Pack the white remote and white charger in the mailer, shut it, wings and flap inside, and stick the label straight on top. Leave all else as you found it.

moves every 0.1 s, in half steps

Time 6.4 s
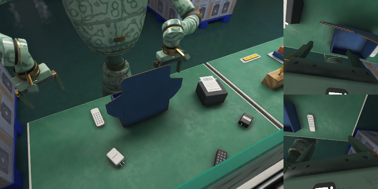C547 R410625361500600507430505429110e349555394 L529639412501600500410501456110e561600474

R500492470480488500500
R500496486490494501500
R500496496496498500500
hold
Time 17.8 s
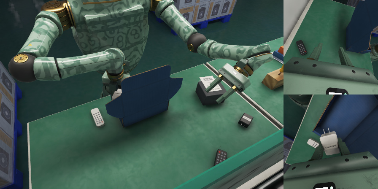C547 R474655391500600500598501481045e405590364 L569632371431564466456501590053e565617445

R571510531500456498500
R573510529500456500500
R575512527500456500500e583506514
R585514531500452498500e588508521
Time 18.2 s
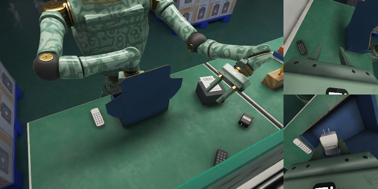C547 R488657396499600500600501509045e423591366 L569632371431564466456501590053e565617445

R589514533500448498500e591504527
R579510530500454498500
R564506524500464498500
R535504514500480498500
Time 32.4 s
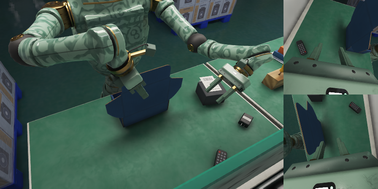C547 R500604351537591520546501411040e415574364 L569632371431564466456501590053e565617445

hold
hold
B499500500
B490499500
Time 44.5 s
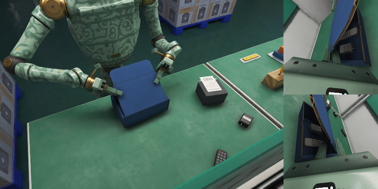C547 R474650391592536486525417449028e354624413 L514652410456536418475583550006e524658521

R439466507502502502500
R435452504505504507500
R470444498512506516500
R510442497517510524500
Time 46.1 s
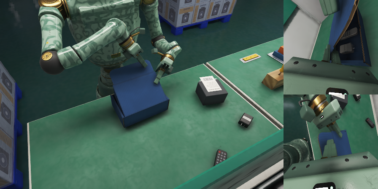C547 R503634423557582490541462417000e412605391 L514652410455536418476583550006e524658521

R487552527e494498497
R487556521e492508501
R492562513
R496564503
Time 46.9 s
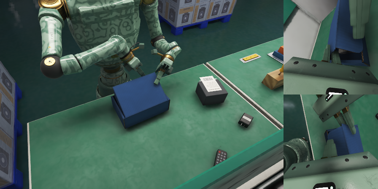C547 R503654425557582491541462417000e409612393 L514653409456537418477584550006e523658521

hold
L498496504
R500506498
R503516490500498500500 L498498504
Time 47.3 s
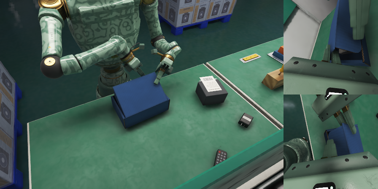C547 R503655425557582491541462417000e409612393 L514653410456536418476584550006e524658521

R508526483500496500500 L498500504496502500500
R506530483 L495506505492502497500
R503524488 L495512509489504493500
R501520494 L495516511485504488500
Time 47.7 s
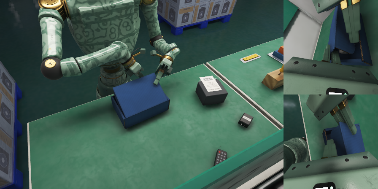C547 R504660423557582493543463418000e408615394 L514654410457533416481588544006e521658523

R500516496 L495520511484506486500
R500512498 L494524513484504486500
R498506498 L494526513484504486500
R500498496 L495522511e482502516
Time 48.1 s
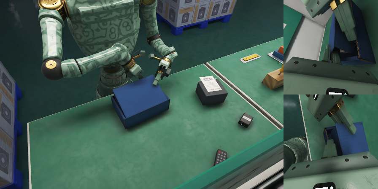C547 R503662423557582493543463417000e408616394 L513657412458525412489594532006e517658527

L497516508499502496500
L497512506
hold
R499494496
R485484504500496498500
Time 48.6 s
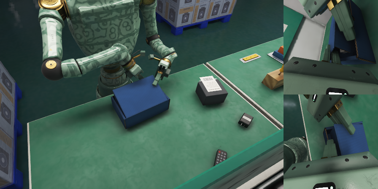C547 R503663423557582493543463417000e408616394 L513658412459524412490595531006e515659528

R471468508504492497500
R454440494511492493500
R445424473517494492500
R442436449521494491500
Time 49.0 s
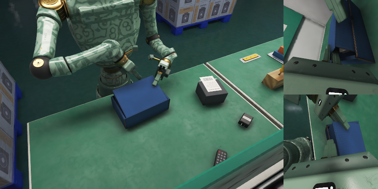C547 R497654423559581500546467417000e396612391 L513658412458525412490594531006e515659528

R444460429523494491500
R446482415523494491500
R449496409523496491500
R453504410521496491500
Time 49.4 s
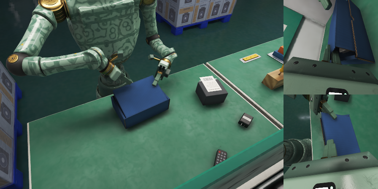C547 R483647405564575517547479414000e376608392 L513658412458525413490594531006e515659528

R457508420519496492500
R468520450513498494500
R480530483506498497500 L500506502502502498522
R492524501
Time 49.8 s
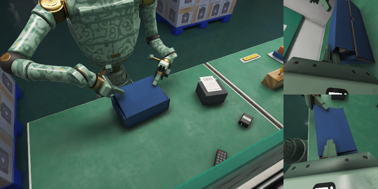C547 R476651394567570526548486414000e369609395 L513658412458525413490594531006e516659528

R498510504
hold
L501498504
L512492518
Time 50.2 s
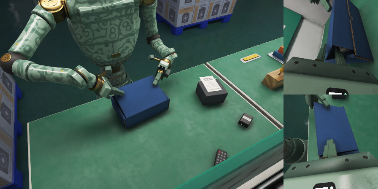C547 R476653394567570526549486414000e369610395 L513659413458526413491594532028e516659529

L526488533
L540484549
R500502502 L553482557500498500500e532480552
R497514506 L572488555502496498500e534478549
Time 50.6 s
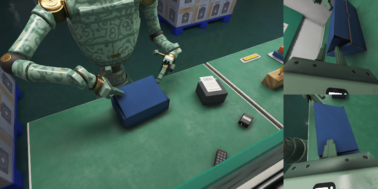C547 R476653394567570526549486414000e369610395 L519656420458526413491594533028e522655537

R495526509 L587498547504494497500
R495534509 L598504540504492497500
R495534509 L600502537504490497524
R497532508 L602502537505490495500e534478522
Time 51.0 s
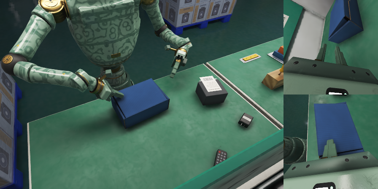C547 R475659396567570526549486414000e368612397 L541656431464530412491593535042e531650545

R497528506 L600504539505490495500
R498520502 L600504539505490495500
R498516502 L600504537504490497500
R500510502 L600504537504490497500
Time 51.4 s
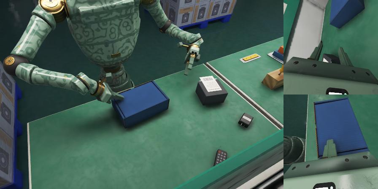C547 R475663396567570526549485414000e368614398 L562657439471534411492592538052e538645548

L600504537505490495500
L600504537505490495500
L597504534505490495500
L579504530504490497500
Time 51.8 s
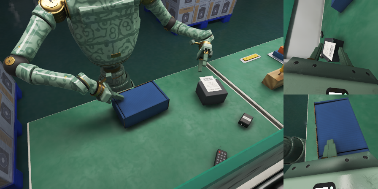C547 R475663396567569526549485414000e368614398 L583657447478538410492591540052e545641549

L558502521504494497500
L531500510502496498500
L512500503
hold
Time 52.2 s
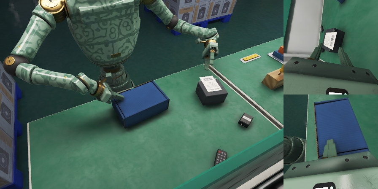C547 R475663396567569526549485414000e368614398 L591658450482539410492591541052e548639548

hold
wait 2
L498502498
hold
L500500498
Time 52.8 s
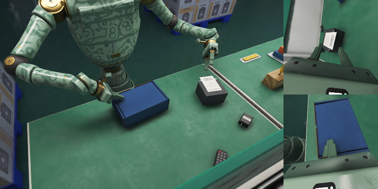C547 R475663396567569526549485414000e368614398 L591658450482539410492591541052e548639548

hold
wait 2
L495508479
L491516459
L487522444502502500500
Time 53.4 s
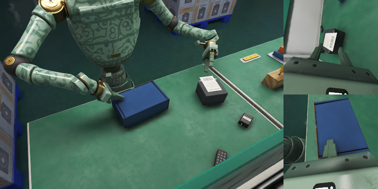C547 R475663396567569526549485414000e368614398 L590660445482539410492591541052e548640545

L485524440
L488520448
L492516463
L495508479
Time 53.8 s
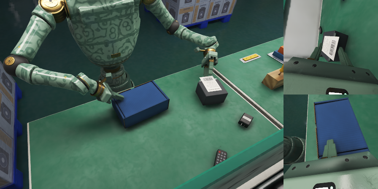C547 R475663396567569526549485414000e368614398 L588664435481540410493590542052e549643537

hold
hold
L500500502500500500460
L502500500500500500460
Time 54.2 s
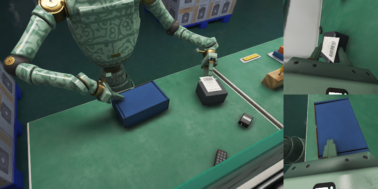C547 R475663396567569526549485414000e368614398 L587664434481540410493590542052e548643536

L500500500500500500460
L500500500500500500480
hold
L500500500
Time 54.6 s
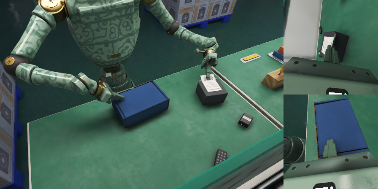C547 R475663396567569526549485414000e368614398 L588664434481540410493591542000e548643536

hold
hold
hold
hold
hold
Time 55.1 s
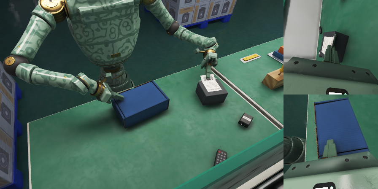C547 R475663396567569526549485414000e368614398 L588664434481540410493591542000e548643536

L502500502
hold
hold
L500478498512500503500
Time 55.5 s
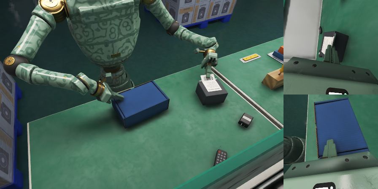C547 R475663396567569526549485414000e368614398 L588664434481540410493591542000e548643536

L500456496522500505500
L501438494530500506500
L499432494534500506500
L497428492535500506500
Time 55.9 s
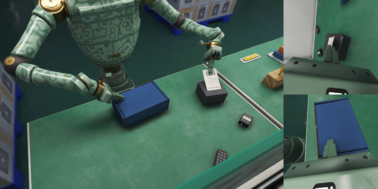C547 R475663396567569526549485414000e368614398 L588653433480556420489580559000e561631538

L491430491534500506500
L467440486530498506500
L440456477524494505500e529460475
L417476468512492503500e511492477
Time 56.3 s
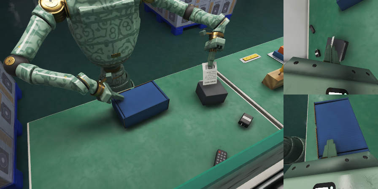C547 R475663396567569526549485414000e368614398 L581641430479571433485565574000e572617535

L402490462504490502500e499514476
L394498459500490502500e492526471
L392500459500490502500e489532460
L392502459500490502500e484538450
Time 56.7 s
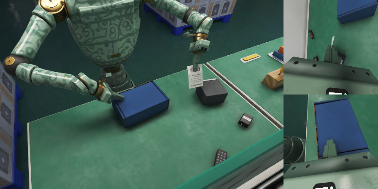C547 R475663396567569526549485414000e368614398 L560640422484573433479564574000e571621528

L394502461500490502500e479542439
L394500461500490500500e474542430
L392500461500490500500e467544421
L394500459500490500500e460542414
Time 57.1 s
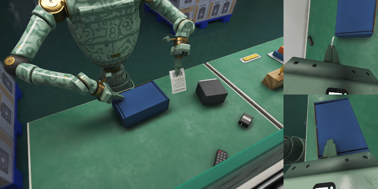C547 R475663396567569526549485414000e368614398 L540640415489572432474564572000e565630513

L394502461500490502500e450540411
L394500461500490502500e443536410
L394500461500488500500e433532409
L396502461500488500500e424528412
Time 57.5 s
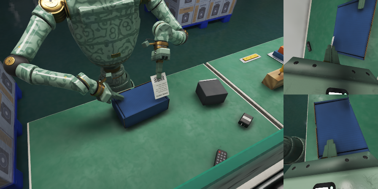C547 R475663396567569526549485414000e368614398 L515640406495572431468564570000e553638494

L398502463500490500500e421522420
L415500469500492500500e429516437
L436500476500494500500
L465502488
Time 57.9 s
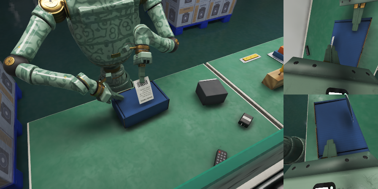C547 R475663396567569526549485414000e368614398 L497641399499572431463564567000e538642481

hold
hold
L502500500
L500502500
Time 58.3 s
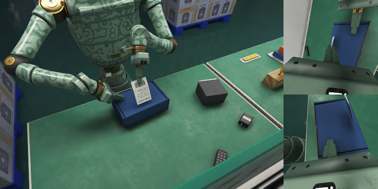C547 R475663396567569526549485414000e368614398 L496641398499572431463564567000e537642480

L500520502
L499538506500500502500
L492542517
R500504500 L487542527
